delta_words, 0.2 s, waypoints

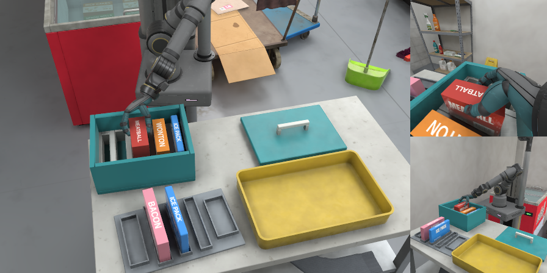R -213 929 958, 13 73 -67, -98 -2 -21, 47, tips 12 8 104, 17 68 105, 3 68 105. Base. Camera 1072, 0 71 71, 100 0 0

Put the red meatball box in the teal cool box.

R left 2 down 18 away 6 close 14t501514498i501492499m501495499 B500500500
